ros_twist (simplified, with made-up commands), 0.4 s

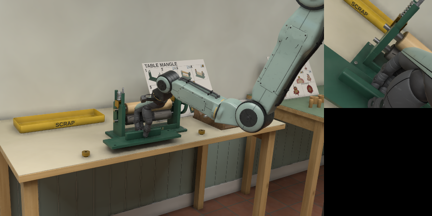R 596 -315 56, 1 0 -100, 66 -75 1, 10, tips 20 42 149, 30 72 150, 9 71 150, -13 51 67. Base. Camera 363 1103 558, 11 -96 -27, -99 -13 5

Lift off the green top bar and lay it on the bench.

twist: {linear: {x: 0.002, y: -0.004, z: -0.052}, angular: {x: -0.01, y: -0.01, z: 0.02}}
gripper: {position: 0.000}
thumb: {thumb_x: -0.002, thumb_y: -0.018, thumb_z: 0.008}
index: {index_x: 0.002, index_y: 0.009, index_z: 0.002}
middle: {middle_x: 0.001, middle_y: 0.010, middle_z: 0.003}
ring: {ring_x: 0.000, ring_y: 0.000, ring_z: 0.000}
cmd_vel: {linear: {x: 0.000, y: 0.000}, angular: {z: 0.000}}
